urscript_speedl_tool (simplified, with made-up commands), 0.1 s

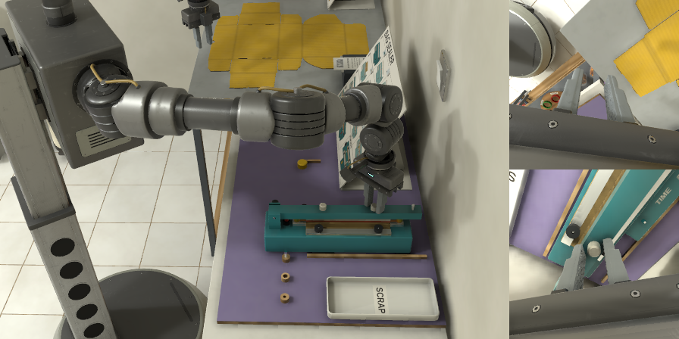R 224 1037 1063, -1 100 0, -66 0 75, 24. L -216 988 1782, 0 100 0, 82 0 57, 28. Base. Camera 1973, -4 65 76, 100 6 0

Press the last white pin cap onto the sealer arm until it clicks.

right: speedl(in_tool([0.000, 0.000, 0.000, 0.00, 0.00, 0.00]), a=5)
right: rq_move(186)
left: speedl(in_tool([0.000, 0.000, 0.000, 0.00, 0.00, 0.00]), a=5)
left: rq_move(189)
set_base([0.000, 0.000, 0.00])
